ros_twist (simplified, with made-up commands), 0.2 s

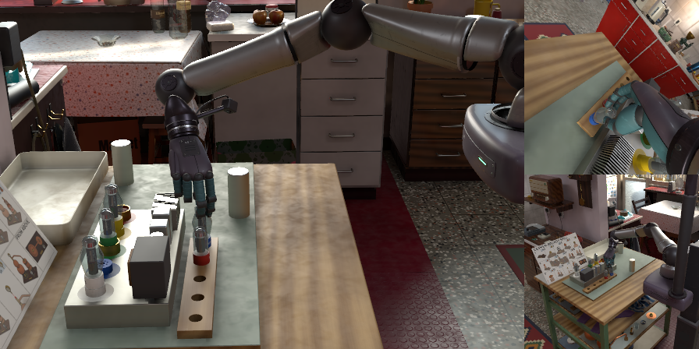R 626 -96 113, -1 0 -100, -31 95 0, 17, tips 15 33 123, 24 64 125, 5 65 125, -10 40 63, -21 39 57. Base. Camera 510 1150 703, 0 -92 -39, -100 0 -1

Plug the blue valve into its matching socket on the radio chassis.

twist: {linear: {x: 0.001, y: 0.001, z: 0.096}, angular: {x: 0.00, y: 0.00, z: 0.00}}
gripper: {position: 0.002}
thumb: {thumb_x: 0.000, thumb_y: 0.000, thumb_z: 0.000}
index: {index_x: -0.005, index_y: -0.007, index_z: -0.001}
middle: {middle_x: 0.000, middle_y: -0.006, middle_z: 0.000}
ring: {ring_x: 0.000, ring_y: 0.000, ring_z: -0.006}
little: {little_x: 0.000, little_y: 0.005, little_z: -0.006}
cmd_vel: {linear: {x: 0.000, y: 0.000}, angular: {z: 0.00}}
